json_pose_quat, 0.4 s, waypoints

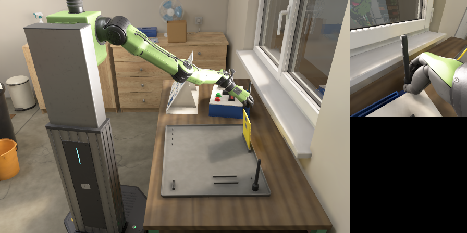R 365 -771 94, 41 -40 -82, -71 -71 -1, 28, tips 11 24 124, 24 65 125, 6 69 126, -10 42 56. Base. Camera -1110 -653 825, 85 18 -49, 19 -98 -2
{"arm": {"position": [0.365, -0.771, 0.094], "rotation": [0.112, 0.880, -0.367, 0.280], "gripper": 0.028, "thumb": [0.011, 0.024, 0.124], "index": [0.024, 0.065, 0.125], "middle": [0.006, 0.069, 0.126], "ring": [-0.010, 0.042, 0.056]}, "base": [0.000, 0.000, 0.000]}

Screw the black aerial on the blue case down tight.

{"arm": {"position": [0.364, -0.772, 0.091], "rotation": [0.111, 0.923, -0.206, 0.306], "gripper": 0.031, "thumb": [0.015, 0.024, 0.125], "index": [0.023, 0.070, 0.126], "middle": [0.006, 0.070, 0.126], "ring": [-0.010, 0.040, 0.066]}}
